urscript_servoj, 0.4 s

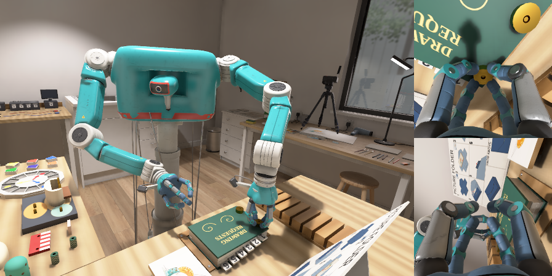R joints 29 12 -68 77 -73 -39 -31, 499 39 109, 88 48 -3, -33 55 -77, 20, tips 0 -17 123, 17 0 123, 0 17 123, -17 0 123. L joints 67 35 -86 56 88 -65 47, 551 255 55, -1 1 -100, -98 -22 1, 20, tips 0 17 124, 17 0 123, 0 -16 123, -17 0 123. Torso joints 557. Base. Camera 1086 -28 477, -94 20 -29, 19 98 5
servoj([0.4996, 0.2140, -1.1879, 1.3418, -1.2689, -0.6825, -0.5444]) # right
rq_move(214) # right
set_thumb([0.000, -0.017, 0.123]) # right
set_index([0.017, 0.000, 0.123]) # right
set_middle([0.000, 0.017, 0.123]) # right
set_ring([-0.017, 0.000, 0.123]) # right
servoj([1.1736, 0.6068, -1.5081, 0.9722, 1.5381, -1.1359, 0.8216]) # left
rq_move(215) # left
set_thumb([0.000, 0.017, 0.124]) # left
set_index([0.017, 0.000, 0.123]) # left
set_middle([0.000, -0.016, 0.123]) # left
set_ring([-0.017, 0.000, 0.123]) # left
set_torso([0.557])
set_base([0.000, 0.000, 0.0000])

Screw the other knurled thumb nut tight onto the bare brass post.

servoj([0.4995, 0.2143, -1.1881, 1.3403, -1.2709, -0.6824, -0.5416]) # right
rq_move(215) # right
set_middle([0.000, 0.016, 0.123]) # right
servoj([1.1663, 0.6099, -1.4938, 0.9803, 1.5229, -1.1366, -0.0629]) # left
rq_move(244) # left
set_thumb([0.000, 0.003, 0.117]) # left
set_index([0.001, 0.000, 0.115]) # left
set_middle([0.000, 0.001, 0.115]) # left
set_ring([-0.001, 0.000, 0.115]) # left
set_base([0.000, 0.000, 0.0004])
